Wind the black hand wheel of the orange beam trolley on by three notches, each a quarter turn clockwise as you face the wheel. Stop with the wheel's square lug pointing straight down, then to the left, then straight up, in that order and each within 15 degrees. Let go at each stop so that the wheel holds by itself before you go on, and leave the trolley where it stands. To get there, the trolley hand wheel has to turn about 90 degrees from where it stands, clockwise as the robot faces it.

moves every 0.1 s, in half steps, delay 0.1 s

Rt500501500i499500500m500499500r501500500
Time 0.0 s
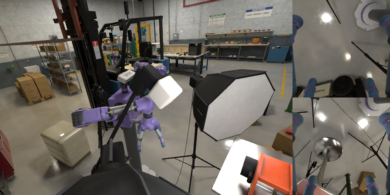C526 R493668432500600500566500575196t500390679i609500679m500609679r391500679 L537669626500600500472500404195t500610679i610500679m500390679r390500679

R495484506494498495500t500512500i488500500m500488500r512500500
R485458517484496488500
R474432525476496477500t500510499i490500499m500490499r510500499
R469418527472496471500t500506499i490500499m500490499r510500499
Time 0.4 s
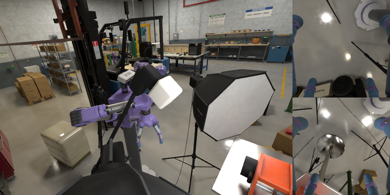C526 R491663434506600493565502576176t500402679i598500679m500598679r402500679 L537669626500600500472500404195t500610679i610500679m500390679r390500679

R468414524474498467500t500505500i489500500m500489500r511500500
R466412524476500466500t500505500i488500500m500488500r512500500
R464410523479500465500t500507500i487500500m500487500r513500500
R462412519482498464500t500508500i489500500m500489500r511500500
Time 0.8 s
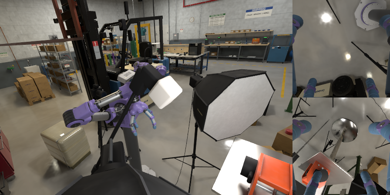C526 R485644438529592474564501577156t500409679i584500679m500584679r416500679 L537669626500600500472500404195t500610679i610500679m500390679r390500679

R460412518483498463500t500509500i495500500m500495500r505500500
R458412517481498462500t500509500i497500500m500497500r503500500
R454412517481498462500t500502500i498500500m500498500r502500500
R447414521482498460500t500506500i485500499m500485499r515500499
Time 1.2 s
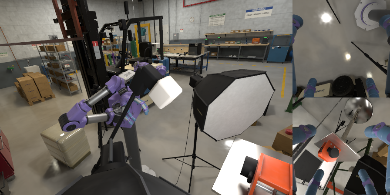C526 R476623442555574461563494578136t500420679i576500679m500576679r424500679 L537669626500600500472500404195t500610679i610500679m500390679r390500679

R443418517483498458500t500504500i499500500m500499500r501500500
R438420517483498458500t500510500i490500500m500490500r510500500
R435420519482496460500t500501500i507500500m500507500r493500500
R430422524483496458500i506500500m500506500r494500500
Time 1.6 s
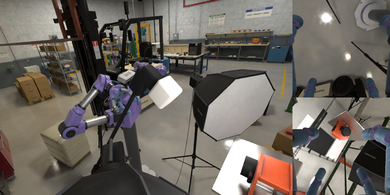C526 R464605446575548454558486580121t500428679i568500679m500568679r432500679 L537669626500600500472500404195t500610679i610500679m500390679r390500679

R429426527484494456500
R427428535486488455500
R424430541489484454500
R417428551492476454500
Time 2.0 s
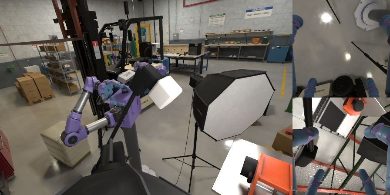C526 R451591452587521455549479585131t500425679i575500679m500575679r425500679 L537669626500600500472500404195t500610679i610500679m500390679r390500679

R415428559492470454500
R417428564492462456500
R420430568495458460500
R427430567494452466500
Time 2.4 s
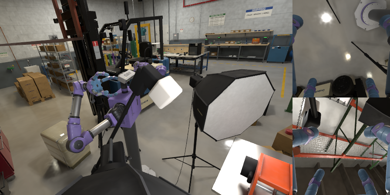C526 R433576465596489476521473594131t500425679i575500679m500575679r425500679 L536669626500600500472500404195t500610679i610500679m500390679r390500679

R429430568494450471500
R431430569493446474500
R432430567492446476500
R430432570487446476500
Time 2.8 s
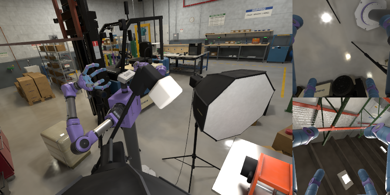C526 R419562479595469510482477596131t500425679i575500679m500575679r425500679 L536669626500600500472500404195t500610679i610500679m500390679r390500679

R425434572485446475500
R417436575482448473500
R412438575482448473500
R416436572481450475500
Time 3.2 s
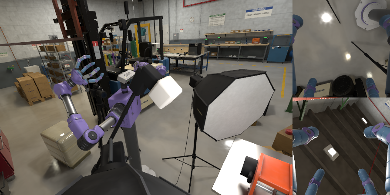C526 R402549495578457546447493584131t500425679i575500679m500575679r425500679 L536669626500600500472500404195t500610679i610500679m500390679r390500679

R421432566483452476500
R439428557486456478500
R464422547490462484500
R485416539492468489500
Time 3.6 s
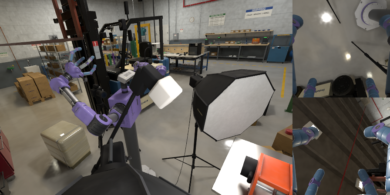C526 R387534509551454573422512562131t500425679i575500679m500575679r425500679 L536669626500600500472500404195t500610679i610500679m500390679r390500679

R510410538494472495500
R532406536496474500500
R560404536496478503500
R592402540496480505500
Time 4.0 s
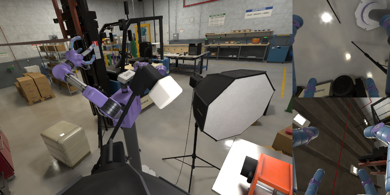C526 R391515518537458583413516546131t500425679i575500679m500575679r425500679 L536669626500600501472501404195t500610679i610500679m500390679r390500679

R625420532498484504500
R648446517501486498500
R657476497504488495500
R656496485507488495500
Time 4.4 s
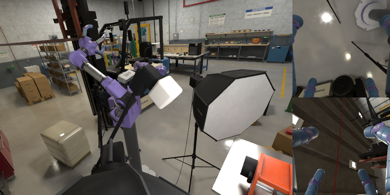C526 R414503522528459587409517538131t500425679i575500679m500575679r425500679 L536669626500600500472501404195t500610679i610500679m500390679r390500679

R648512479511488496500
R640522473513488497500
R636530469513490497500
R633534465514490498500
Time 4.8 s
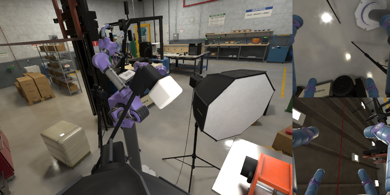C526 R448507517518451585406517530131t500425679i575500679m500575679r425500679 L537669626500600500472500404195t500610679i610500679m500390679r390500679

R631540460517490502500
R630546452521490503500
R627552444524492505500
R628556438526494506500
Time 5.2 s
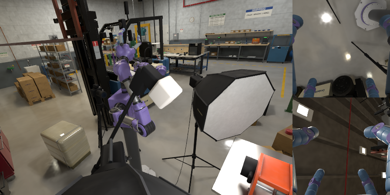C526 R475516507514438578404511526131t500425679i575500679m500575679r425500679 L537669626500600500472500404195t500610679i610500679m500390679r390500679

R625562432527498509500
R622566428530500512500
R617572424531502515500
R614576422531502515500
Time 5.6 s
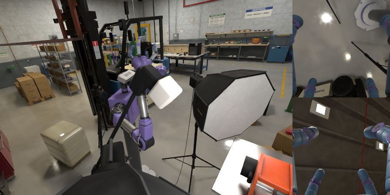C526 R497527494517426565403500526131t500425679i575500679m500575679r425500679 L537669626500600500472500404195t500610679i610500679m500390679r390500679

R609580418531504518500
R604584415532506520500
R598588414532508520500
R593592414534508521500
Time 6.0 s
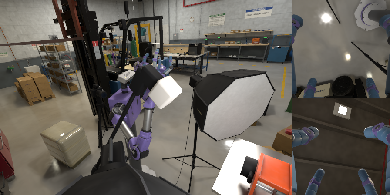C526 R520543476530416546406482527131t500425679i575500679m500575679r425500679 L537669626500600500472500404195t500610679i610500679m500390679r390500679

R590596413533510523500
R582600409533510523500
R574604407534510521500
R569608409534510521500
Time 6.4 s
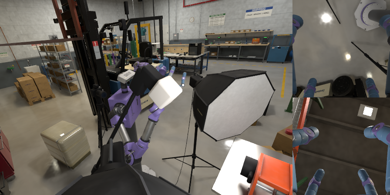C526 R541566454547414520413458526131t500425679i575500679m500575679r425500679 L537669626500600500472500404195t500610679i610500679m500390679r390500679

R562614410534510521500
R558618408534510521500
R555620411532512520500
R552624416531514522500
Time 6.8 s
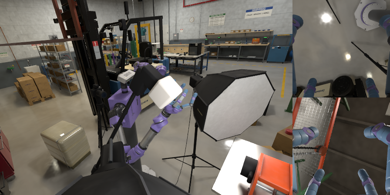C526 R554590435560420496422440520131t500425679i575500679m500575679r425500679 L537669626500600500472500404195t500610679i610500679m500390679r390500679

R550626420529514523500
R549628422529514523500
R551628423529514523500
R550630424528514525500
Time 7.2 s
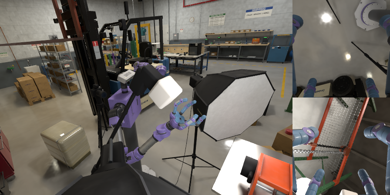C526 R565617417570434474435425513131t500425679i575500679m500575679r425500679 L537669626500600500472500404195t500610679i610500679m500390679r390500679

R552630430528514525500
R554630435529514523500
R562632441531512524500
R568632448531510524500
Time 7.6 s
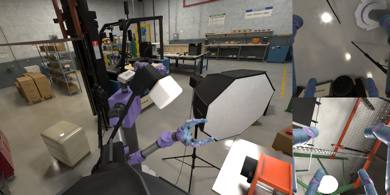C526 R575642405576450458447415504131t500425679i575500679m500575679r425500679 L537669626500600500472500404195t500610679i610500679m500390679r390500679

R577630462531510524500
R587628478530508526500
R596622496532506527500
R600618509531504528500
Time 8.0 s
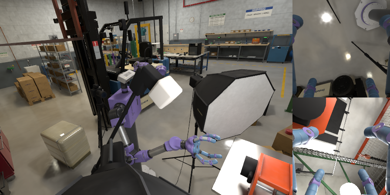C526 R592670397580474445462408488131t500425679i575500679m500575679r425500679 L537669626500600500472500404195t500610679i610500679m500390679r390500679

R591598518526504528500
R572572522519502525500
R545542518512500517500
R519518507
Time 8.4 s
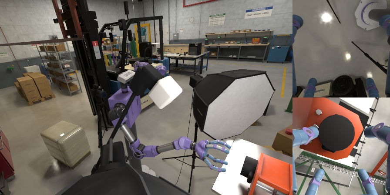C526 R609689400581497441478406474131t500425679i575500679m500575679r425500679 L537669626500600501472501404195t500610679i610500679m500390679r390500679

hold
R498498499502500501500
R500498500
hold
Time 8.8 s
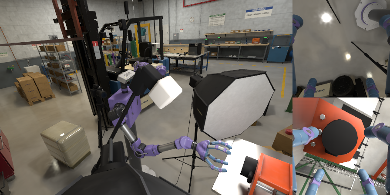C526 R610690401581500441480406472131t500425679i575500679m500575679r425500679 L537669626500600500472500404195t500610679i610500679m500390679r390500679

R506500496500502500500
R525504485496508505500
R547506476492514507500
R564504465490516506500
